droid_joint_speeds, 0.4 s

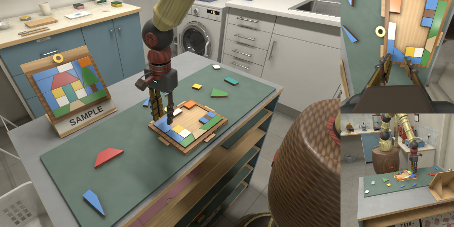R joints -11 17 38 92 0 33 104, 559 105 75, 0 0 -100, -100 4 0, 38. Torso joints 254. Camera 205 543 545, 46 -62 -63, -82 -57 -4

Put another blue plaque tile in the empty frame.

[0.08, 0.11, -0.05, -0.13, 0.01, 0.08, -1.49, 0.79, 0.000]
